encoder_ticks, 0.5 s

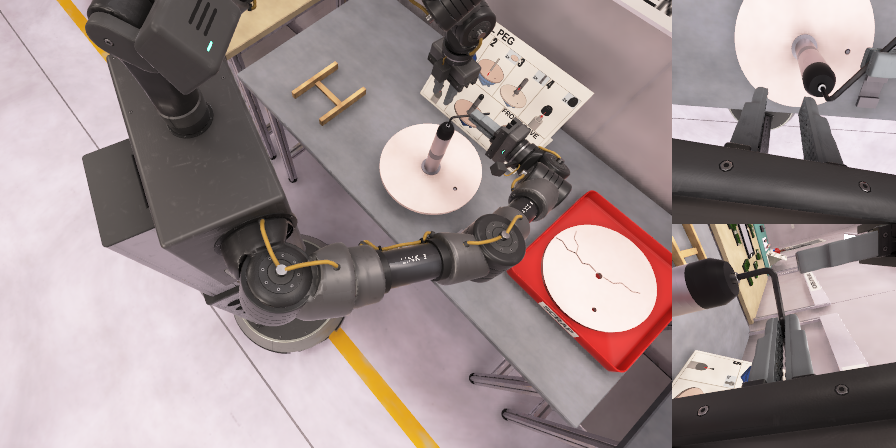R joints 72 15 -92 41 -18 79 -36, 633 -21 312, -28 96 0, 0 0 100, 5. L joints 125 -6 -142 84 -36 40 -168, 575 51 348, 0 0 -100, 14 -99 0, 30. Torso joints 918. Base. Camera 124 -399 1086, 11 33 -94, 91 -41 -3
2871,2216,1004,2514,1840,2943,1643,5,3474,1976,429,3005,1643,2502,135,30,918,0,0,2048

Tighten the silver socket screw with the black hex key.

2868,2213,1001,2509,1843,2945,1642,0,3475,1977,429,3006,1644,2502,135,30,918,0,0,2048
